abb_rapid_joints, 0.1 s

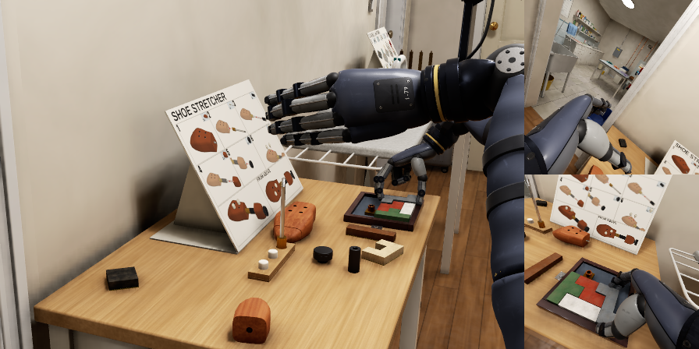R joints -45 37 69 88 89 -73 -24, 211 -648 30, 14 34 -93, 92 -39 0, 68, tips 15 4 124, 24 88 125, 6 87 125, -11 43 56, -22 42 51. L joints 57 23 -42 136 20 -89 117, 497 -3 371, 42 -83 -36, -90 -43 -7, 96, tips 15 12 123, 21 -106 124, 4 -106 125, -13 -107 122, -28 -104 102. Torso joints 683. Base. Camera 600 750 518, -5 -95 -30, -100 5 2
T_ROB_R: MoveAbsJ [-44.5,36.9,69.0,88.1,89.2,-72.9,-23.7], vmax, fine, tool0;
T_ROB_R: g_MoveTo 68.0;
T_ROB_R: Set_thumb [15.4,4.5,124.4];
T_ROB_R: Set_index [23.8,87.5,125.3];
T_ROB_R: Set_middle [6.0,87.5,125.1];
T_ROB_R: Set_ring [-10.6,42.8,56.0];
T_ROB_R: Set_little [-22.0,41.9,50.7];
T_ROB_L: MoveAbsJ [56.6,23.3,-42.0,136.2,20.3,-89.2,117.4], vmax, fine, tool0;
T_ROB_L: g_MoveTo 96.0;
T_ROB_L: Set_thumb [15.0,12.0,123.1];
T_ROB_L: Set_index [21.1,-105.6,124.2];
T_ROB_L: Set_middle [4.0,-106.2,125.3];
T_ROB_L: Set_ring [-12.6,-106.9,121.5];
T_ROB_L: Set_little [-28.1,-104.4,102.2];
Set_torso [682.7];
Set_base [0.0,0.0,0.0];

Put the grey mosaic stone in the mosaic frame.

T_ROB_R: MoveAbsJ [-44.5,36.7,69.0,88.2,89.2,-72.8,-23.8], vmax, fine, tool0;
T_ROB_R: g_MoveTo 54.6;
T_ROB_R: Set_thumb [15.4,7.9,124.4];
T_ROB_R: Set_index [23.8,86.0,125.3];
T_ROB_R: Set_middle [5.9,86.0,125.1];
T_ROB_R: Set_ring [-10.8,43.1,56.0];
T_ROB_R: Set_little [-21.4,41.5,51.0];
Set_base [0.2,-0.1,0.0];
